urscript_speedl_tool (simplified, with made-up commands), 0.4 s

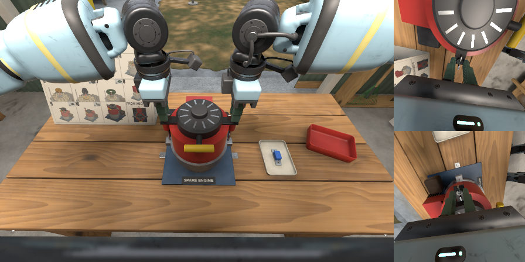R 100 323 310, 1 100 -1, -1 -1 -100, 18. L -86 323 313, 1 100 -1, -1 -1 -100, 18. Base. Head 0 52. Camera 543, 0 79 62, 100 0 0

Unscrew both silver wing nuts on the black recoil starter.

right: speedl(in_tool([0.000, 0.000, 0.000, 0.00, 0.00, 0.00]), a=5)
right: rq_move(254)
left: speedl(in_tool([0.000, 0.000, 0.001, 0.00, 0.00, 0.00]), a=5)
left: rq_move(251)
set_base([0.000, 0.000, 0.000])
set_head([0.00, 0.00])
